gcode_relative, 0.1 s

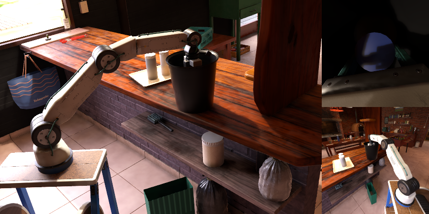R 571 -719 558, -1 0 -100, -90 -44 0, 87. Camera -1028 -736 1249, 88 11 -46, 7 -99 -10

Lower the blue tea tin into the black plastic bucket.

G91 G1 X0.0 Y0.0 Z0.0 A0.0 B0.0 C0.0 S85.3
